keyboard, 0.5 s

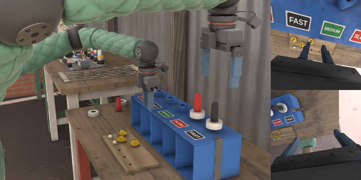R 205 211 793, 0 100 0, 37 0 -93, 110. L 41 427 1200, 1 100 0, 37 0 -93, 35. Base. Camera 611, -1 29 96, 100 2 0

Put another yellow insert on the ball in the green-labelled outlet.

L> a47 f72 s4
